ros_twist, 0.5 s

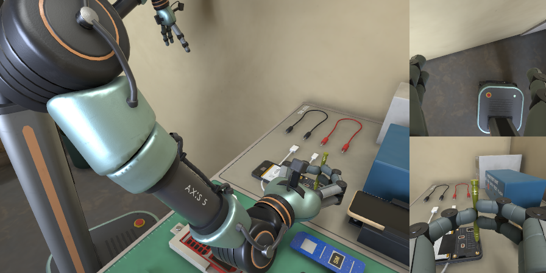R 336 -521 81, 98 18 -1, 18 -98 2, 0, tips 0 -10 130, 12 6 131, -12 6 131. L 440 241 160, 37 0 -93, 0 -100 0, 126, tips 0 75 145, 12 -74 147, -12 -74 147. Base. Camera -75 -741 398, 47 72 -51, 84 -55 0

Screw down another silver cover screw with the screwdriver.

right_twist: {linear: {x: 0.001, y: 0.000, z: -0.007}, angular: {x: 0.00, y: 0.00, z: 0.00}}
right_gripper: {position: 0.000}
right_thumb: {thumb_x: 0.000, thumb_y: 0.000, thumb_z: 0.000}
right_index: {index_x: 0.000, index_y: 0.000, index_z: 0.000}
right_middle: {middle_x: 0.000, middle_y: 0.000, middle_z: 0.000}
left_twist: {linear: {x: 0.000, y: 0.000, z: 0.000}, angular: {x: 0.00, y: 0.00, z: 0.00}}
left_gripper: {position: 0.126}
left_thumb: {thumb_x: 0.000, thumb_y: 0.000, thumb_z: 0.000}
left_index: {index_x: 0.000, index_y: 0.000, index_z: 0.000}
left_middle: {middle_x: 0.000, middle_y: 0.000, middle_z: 0.000}
cmd_vel: {linear: {x: 0.000, y: 0.000}, angular: {z: 0.000}}
